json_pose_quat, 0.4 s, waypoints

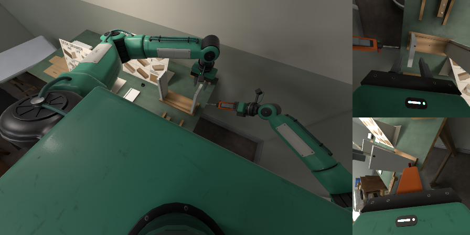R 556 -57 182, 16 77 -62, 54 -60 -59, 42. L 543 119 271, 0 0 -100, 0 100 0, 45. Base. Head 28 65. Camera 110 29 774, 37 20 -91, 48 -88 0
{"right": {"position": [0.556, -0.057, 0.182], "rotation": [0.389, -0.873, -0.223, -0.192], "gripper": 0.042}, "left": {"position": [0.543, 0.119, 0.271], "rotation": [0.002, 0.000, -1.000, 0.001], "gripper": 0.045}, "base": [0.000, 0.000, 0.000], "head": [0.495, 1.130]}

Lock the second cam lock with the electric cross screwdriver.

{"right": {"position": [0.551, -0.070, 0.160], "rotation": [0.495, -0.865, 0.023, -0.083], "gripper": 0.032}, "left": {"position": [0.543, 0.118, 0.271], "rotation": [0.002, 0.000, -1.000, 0.002]}, "head": [0.498, 1.128]}
